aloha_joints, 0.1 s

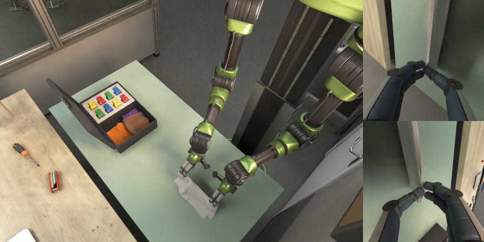R joints -26 1 89 0 -91 25, 515 -48 954, 63 2 -78, 78 2 63, 0, tips 0 -8 144, 12 8 146, -12 8 146. L joints -13 -5 95 0 -91 15, 509 147 954, 63 2 -77, -77 -2 -63, 0, tips 0 8 146, 12 -5 147, -12 -5 147. Torso joints 841. Base. Camera 850 246 2084, -39 -39 -83, -74 67 3
[-0.224, -0.082, 1.664, -0.001, -1.592, 0.256, 0.00, 0.000, 0.008, 0.146, 0.012, -0.005, 0.147, -0.012, -0.005, 0.147, -0.456, 0.017, 1.559, 0.006, -1.589, 0.428, 0.00, 0.000, -0.008, 0.144, 0.012, 0.008, 0.146, -0.012, 0.008, 0.146, 0.841, 0.000, 0.000, 0.000]

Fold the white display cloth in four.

[-0.257, -0.169, 1.680, -0.012, -1.485, 0.289, 0.00, 0.000, 0.001, 0.143, 0.012, 0.000, 0.145, -0.012, 0.000, 0.145, -0.498, -0.068, 1.583, -0.011, -1.488, 0.471, 0.00, 0.000, -0.006, 0.143, 0.012, 0.005, 0.145, -0.012, 0.006, 0.144, 0.841, 0.000, 0.000, 0.000]
